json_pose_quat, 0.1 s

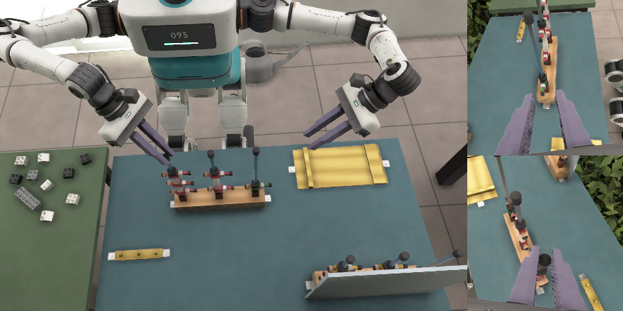R 513 -18 1041, 27 50 -82, 89 -46 1, 17. L 454 354 1005, 16 -69 -71, -98 -22 -1, 30. Base. Camera 943 182 1835, -47 -3 -88, 1 100 -4
{"right": {"position": [0.513, -0.018, 1.041], "rotation": [0.151, -0.815, -0.496, -0.257], "gripper": 0.017}, "left": {"position": [0.454, 0.354, 1.005], "rotation": [0.236, 0.720, -0.578, 0.303], "gripper": 0.030}, "base": [0.000, 0.000, 0.000]}

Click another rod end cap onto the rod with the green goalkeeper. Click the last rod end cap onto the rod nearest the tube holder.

{"right": {"position": [0.513, -0.019, 1.019], "rotation": [0.146, -0.820, -0.499, -0.238], "gripper": 0.000}, "left": {"position": [0.455, 0.362, 1.000], "rotation": [0.236, 0.725, -0.572, 0.301]}}
